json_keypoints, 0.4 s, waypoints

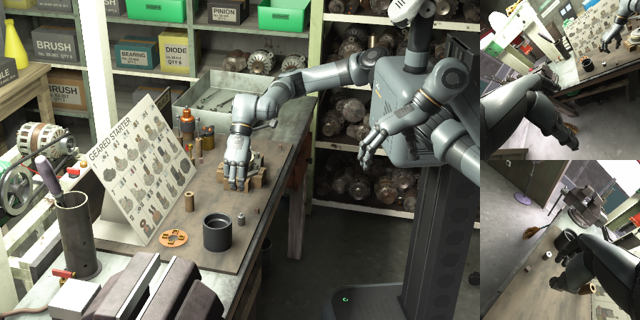R 553 72 911, 0 3 -100, 36 93 2, 32, tips 17 21 124, 26 69 125, 6 71 125, -13 40 66. L 248 422 1176, 0 1 -100, -100 0 0, 96, tips 17 13 122, 29 -106 123, 6 -107 125, -18 -107 121. Base. Camera 677 1584 1848, -7 -87 -49, -100 8 -1
{"right": {"points": [552.6, 69.4, 1031.2, 543.4, 48.2, 910.6, 562.3, 96.8, 911.9], "thumb": [16.8, 21.4, 123.9], "index": [25.5, 69.2, 125.0], "middle": [5.6, 70.8, 124.6], "ring": [-13.1, 40.4, 66.4]}, "left": {"points": [248.9, 421.2, 1295.8, 190.5, 422.1, 1176.0, 306.5, 422.2, 1175.6], "thumb": [16.9, 12.7, 122.0], "index": [29.1, -106.0, 123.5], "middle": [5.6, -106.9, 124.6], "ring": [-18.0, -107.0, 121.0]}, "base": [0.0, 0.0, 0.000]}

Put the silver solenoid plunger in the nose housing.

{"right": {"points": [556.0, 129.2, 1013.1, 555.7, 110.0, 892.4, 558.0, 156.4, 893.9], "thumb": [16.9, 25.0, 123.5], "index": [25.3, 68.8, 124.5], "middle": [5.6, 68.9, 124.1], "ring": [-13.3, 40.3, 65.7]}, "left": {"points": [248.9, 421.6, 1295.6, 190.4, 422.4, 1175.9, 306.4, 422.4, 1175.4]}}
